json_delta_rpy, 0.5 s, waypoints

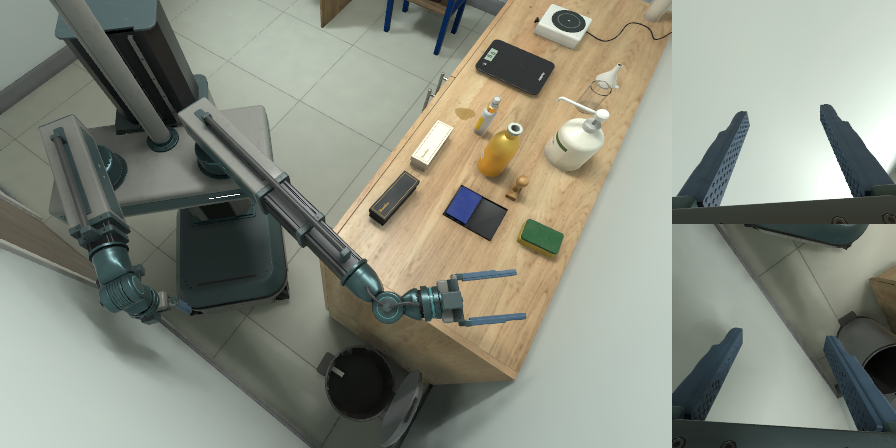R 439 -25 766, 0 0 -100, -10 99 0, 80. L 593 739 1063, 12 96 25, -98 8 17, 70. Camera 697 377 1745, -41 7 -91, 18 98 0

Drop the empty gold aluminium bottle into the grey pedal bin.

{"right": {"position": {"x": -0.1, "y": 0.1, "z": 0.0}}, "left": {"position": {"x": -181.7, "y": 93.1, "z": -18.4}, "rotation": {"roll": -5.5, "pitch": -6.1, "yaw": 25.6}}}
